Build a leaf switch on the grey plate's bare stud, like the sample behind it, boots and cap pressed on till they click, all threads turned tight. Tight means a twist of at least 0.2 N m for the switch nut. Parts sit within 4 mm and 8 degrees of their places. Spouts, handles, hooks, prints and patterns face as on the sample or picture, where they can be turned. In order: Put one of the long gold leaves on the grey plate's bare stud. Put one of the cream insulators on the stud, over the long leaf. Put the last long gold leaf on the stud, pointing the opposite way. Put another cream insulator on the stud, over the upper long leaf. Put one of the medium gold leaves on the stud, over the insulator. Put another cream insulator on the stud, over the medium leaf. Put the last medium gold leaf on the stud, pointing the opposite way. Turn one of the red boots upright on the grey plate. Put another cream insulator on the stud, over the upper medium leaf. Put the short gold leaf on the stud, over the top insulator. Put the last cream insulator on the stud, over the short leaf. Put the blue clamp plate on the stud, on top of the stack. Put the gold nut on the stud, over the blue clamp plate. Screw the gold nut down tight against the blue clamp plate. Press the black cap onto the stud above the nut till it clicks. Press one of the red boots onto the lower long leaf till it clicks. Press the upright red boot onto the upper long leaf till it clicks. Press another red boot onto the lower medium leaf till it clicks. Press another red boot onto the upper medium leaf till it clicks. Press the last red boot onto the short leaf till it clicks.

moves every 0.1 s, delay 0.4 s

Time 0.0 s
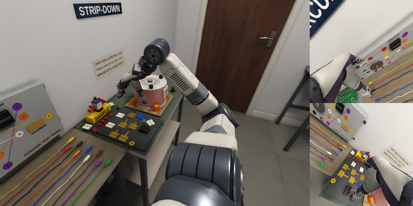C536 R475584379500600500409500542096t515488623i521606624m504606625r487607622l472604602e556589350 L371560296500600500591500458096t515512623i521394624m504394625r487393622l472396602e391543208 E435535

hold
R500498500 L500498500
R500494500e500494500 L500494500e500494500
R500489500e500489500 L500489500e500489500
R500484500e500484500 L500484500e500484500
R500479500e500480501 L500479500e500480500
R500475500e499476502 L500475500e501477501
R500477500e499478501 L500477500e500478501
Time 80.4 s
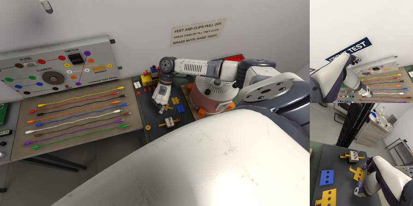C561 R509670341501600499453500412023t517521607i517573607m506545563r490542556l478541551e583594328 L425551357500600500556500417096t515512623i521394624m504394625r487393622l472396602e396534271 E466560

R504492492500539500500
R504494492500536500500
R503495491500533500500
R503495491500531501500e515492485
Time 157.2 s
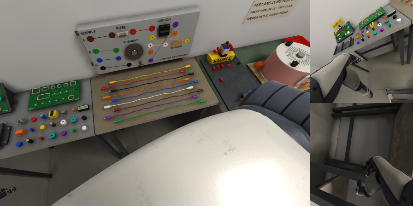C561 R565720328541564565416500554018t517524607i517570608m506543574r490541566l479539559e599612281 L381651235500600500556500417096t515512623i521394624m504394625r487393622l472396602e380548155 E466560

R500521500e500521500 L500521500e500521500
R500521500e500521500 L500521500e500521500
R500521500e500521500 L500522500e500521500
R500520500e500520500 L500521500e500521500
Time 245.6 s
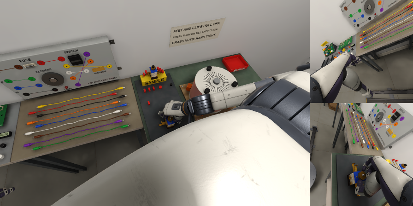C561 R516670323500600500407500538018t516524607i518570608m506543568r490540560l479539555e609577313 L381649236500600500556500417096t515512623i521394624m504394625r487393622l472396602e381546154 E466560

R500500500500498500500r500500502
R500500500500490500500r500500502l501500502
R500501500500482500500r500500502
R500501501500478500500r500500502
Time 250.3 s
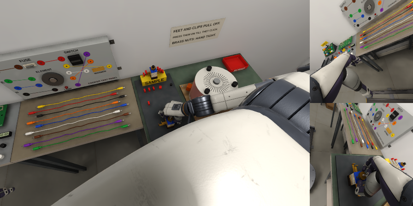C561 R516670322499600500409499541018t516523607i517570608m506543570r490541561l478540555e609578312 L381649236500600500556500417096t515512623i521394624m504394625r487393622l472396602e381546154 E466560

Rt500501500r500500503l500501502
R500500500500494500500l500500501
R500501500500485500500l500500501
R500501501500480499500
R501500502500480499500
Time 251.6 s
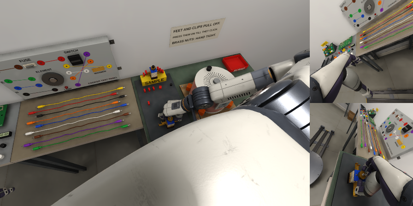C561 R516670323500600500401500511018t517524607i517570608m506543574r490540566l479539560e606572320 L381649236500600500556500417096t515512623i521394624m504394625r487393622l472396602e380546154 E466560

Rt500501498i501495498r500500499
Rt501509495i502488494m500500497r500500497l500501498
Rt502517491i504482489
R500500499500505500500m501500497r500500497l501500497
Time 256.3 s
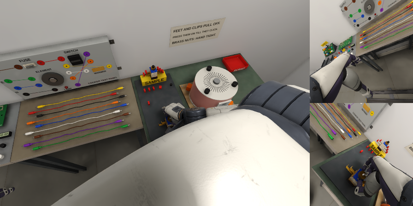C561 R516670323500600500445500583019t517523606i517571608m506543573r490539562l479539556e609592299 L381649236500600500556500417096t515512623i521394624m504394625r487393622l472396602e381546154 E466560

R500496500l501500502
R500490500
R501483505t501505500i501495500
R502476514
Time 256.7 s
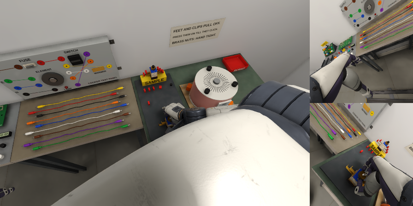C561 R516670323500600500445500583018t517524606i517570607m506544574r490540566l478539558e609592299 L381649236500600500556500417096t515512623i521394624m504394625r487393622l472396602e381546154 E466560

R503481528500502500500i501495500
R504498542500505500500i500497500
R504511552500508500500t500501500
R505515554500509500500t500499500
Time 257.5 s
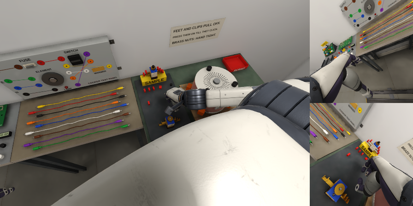C561 R519665345500600500453500589010t518529606i518564608m506544574r490540566l479539559e607588307 L381649235500600500556500417096t515512623i521394624m504394625r487393622l472396602e381546154 E466560

R505516550501508499500r500501500e480516511
R505515545501507500500
R504512535500504500500t500499500i500501500
R503510524500502500500
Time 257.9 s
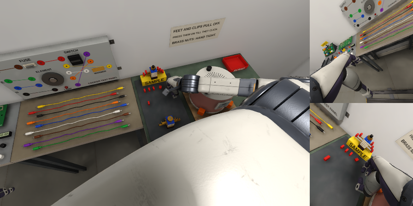C561 R521672368500600499465501594006t518532606i518561607m506543574r490540566l479539559e600594312 L381649236500600500556500417096t515512623i521394624m504394625r487393622l472396602e381546154 E466560

R501507513r500499500
hold
hold
hold
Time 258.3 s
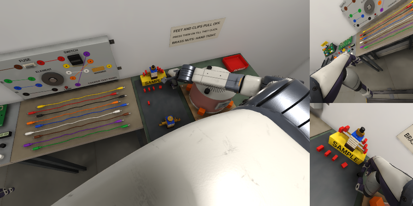C561 R523678384500600499471501596008t517531606i518563608m506543575r490541566l479539560e593599315 L381649235500600500556500417096t515512623i521394624m504394625r487393622l472396602e381546154 E466560

R501504500501501500500
R501508500
R500510499
R500509500
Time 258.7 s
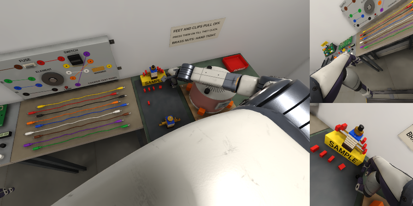C561 R522679385500600500472500596008t517531606i518564608m506543575r490540566l479539560e592599316 L381649236500600500556500417096t515512623i521394624m504394625r487393622l472396602e381546154 E466560

R500508500
R500507500
R500505500
hold
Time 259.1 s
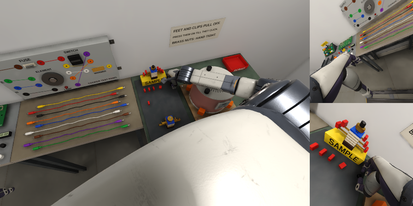C561 R523682385500600500472500596008t517531606i518564608m506543575r490540566l479539560e591602315 L381649236500600500556500417096t515512623i521394624m504394625r487393622l472396602e381546154 E466560

R500501500
Rt500505500i500495500
hold
Ri501495500
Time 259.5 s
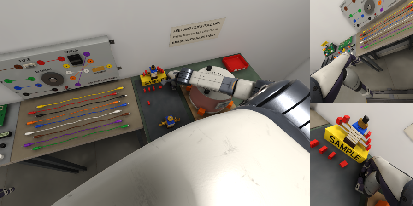C561 R523684385500600500472500596008t517531606i518564608m506543575r490540566l479539560e590603314 L381649236500600500556500417096t515512623i521394624m504394625r487393622l472396602e381546154 E466560

Rt500498500i500499500
Rt501503497i501494496m500500498r500501498l500500498
Rt501510494i502489493m500500497r500500497l501500497
Rt502514492i503487492m500500497r500500497
Rm500500497r500500497l501501497
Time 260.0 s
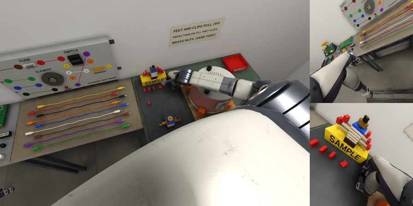C561 R523685385500600500472500596003t517534607i518560608m506543575r490540566l479539560e590603314 L381649236500600500556500417096t515512623i521394624m504394625r487393622l472396602e381546154 E466560

Rt502514493i502486493m500500497r500500497
Rm500500497r500500497l500500498
Ri500486492m500500497r500500497l500500498
R500499499m500500497l500500498
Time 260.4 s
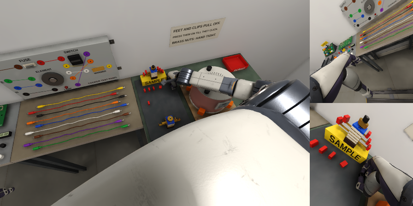C561 R523685385500600500472500596002t518534605i521559607m506543571r490540563l479539557e590603314 L381649236500600500556500417096t515512623i521394624m504394625r487393622l472396602e381546154 E466560

R499495493t502514492m500500497r500501497l500501498
R498491484
R497486471m500500497l500501498
R496482460m500501498r499501499
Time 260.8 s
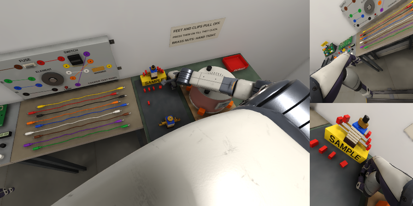C561 R523685385500600500472500596001t518535606i518558608m506544567r490540560l479540554e590603314 L381649236500600500556500417096t515512623i521394624m504394625r487393622l472396602e381546154 E466560

R495480451
R495480446
R494480444m500501499r500501499l500501499e517491486
R494480445e514492488
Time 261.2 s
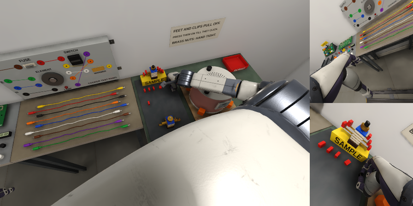C561 R522680376500600500472499596002t518535606i518558608m506544564r490541557l478541552e596600310 L381649235500600500556500417096t515512623i521394624m504394625r487393622l472396602e381546154 E466560

R494480444
R495481445500499499500
R495484448
R495489454
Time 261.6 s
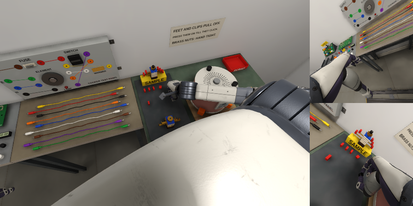C561 R519671353500600501473499596002t518535606i518558608m506545563r490542556l478542551e603597304 L381649236500600500556500417096t515512623i521394624m504394625r487393622l472396602e381546154 E466560

R496497467499500500500
R497502480
R499503491
R500502497
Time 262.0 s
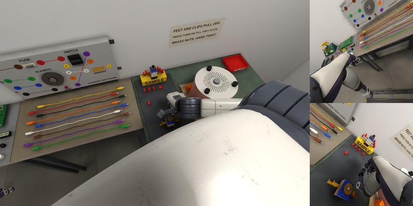C561 R517663330500600501472499596002t518535606i518558608m506545562r490542556l478542551e606598296 L381649236500600500556500417096t515512623i521394624m504394625r487393622l472396602e381546154 E466560

hold
hold
hold
R501500501500500501500
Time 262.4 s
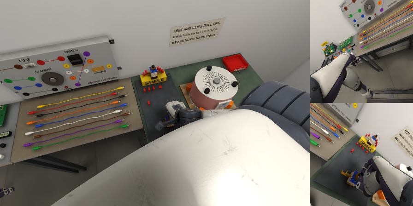C561 R516663322500600501472499596002t518535606i518558608m506545562r490542556l478542551e606600293 L381649236500600500556500417096t515512623i521394624m504394625r487393622l472396602e381546154 E466560

R502501501500500503500
R503501501499500503500
R503502501499500503500
R501502501500500502500
R500503500
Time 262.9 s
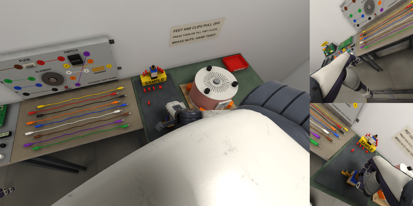C561 R517663322499600501472499596002t518535606i518558608m506545562r490542556l478542551e607599293 L381649236500600500556500417096t515512623i521394624m504394625r487393622l472396602e381546154 E466560

R500504500
R500505500
R500504500
R500503500
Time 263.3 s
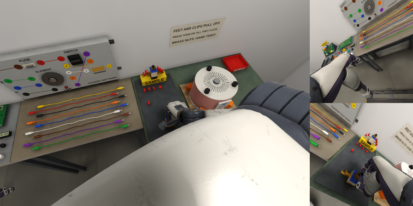C561 R517664323496600500472499596002t518535606i518558608m506545562r490542556l478542551e608597293 L381649236500600500556500417096t515512623i521394624m504394625r487393622l472396602e381546154 E466560

R500502500
hold
hold
Rt503521487i504480486m500500501l501500501
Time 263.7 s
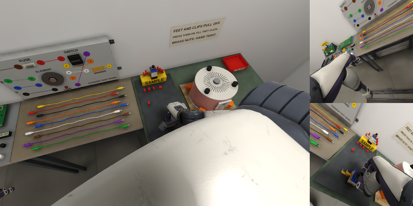C561 R517666323496600500472499596002t518535606i518558608m506545562r490542556l478542551e608598292 L381649236500600500556500417096t515512623i521394624m504394625r487393622l472396602e381546154 E466560

R500503500t504527481i506475480r500501500
R501504500
R501507499t505528480i506474479e500499501
R502509499m500500499
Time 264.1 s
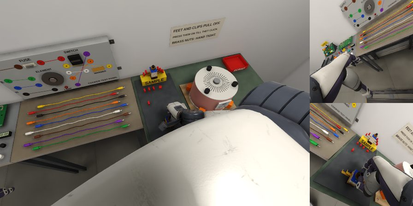C561 R517666323496600500472499596002t518535606i518558608m506545563r490542556l478542551e608598292 L381649236500600500556500417096t515512623i521394624m504394625r487393622l472396602e381546154 E466560

R503512499
R503514499
R504516500
R504517500
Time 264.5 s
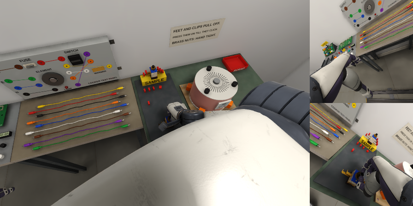C561 R517667323495600501472498596002t517535605i518559607m506545563r490543556l479542551e608598293 L381649236500600500556500417096t515512623i521394624m504394625r487393622l472396602e380546155 E466560

R504518500
hold
Rt504526484i506471483l500500499
R502513501
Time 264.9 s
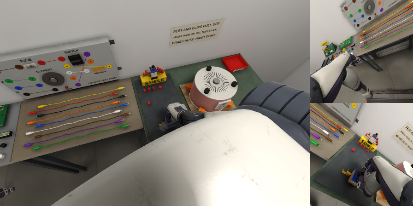C561 R517668324494600501472497596002t517536604i518561605m506545562r490543556l479542551e608598293 L381649236500600500556500417096t515512623i521394624m504394625r487393622l472396602e380546155 E466560

R502509501
R501505502
R500502502
hold
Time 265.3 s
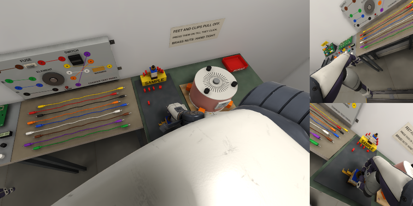C561 R517668323494600502472497596002t517537603i518561605m506545562r490543556l478542551e608598293 L381649236500600500556500417096t515512623i521394624m504394625r487393622l472396602e380546155 E466560

Rt505527481i506472480
hold
hold
R500500501500500500500
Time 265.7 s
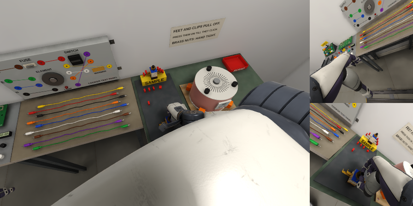C561 R517667323495600501472498596001t516536605i518560608m506545562r490543556l478542550e607598293 L381649236500600500556500417096t515512623i521394624m504394625r487393622l472396602e380546154 E466560

hold
Rt505526480i506472478
hold
R500500500
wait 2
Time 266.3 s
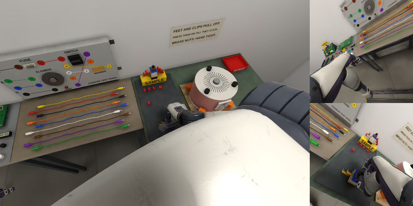C561 R517667322495600501472498596001t517537606i518560608m506545562r490543556l478542550e608598292 L381649236500600500556500417096t515512623i521394624m504394625r487393622l472396602e380546154 E466560

hold
Rt504520487i505478486
Rt501506497i501493497
Rt500499500i500501500
Rt500497500i500504500
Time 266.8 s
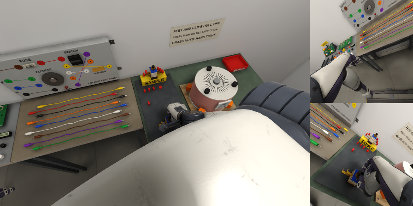C561 R517667322495600501472498596001t517537606i518560608m506545562r490543556l478542550e608598292 L381649236500600500556500417096t515512623i521394624m504394625r487393622l472396602e381546154 E466560

Rt500496500i500504500
Ri500503500
Rt500498500i500501500m500499502r500499502l500499501
Rt501498500m500498507r500497503l500499503
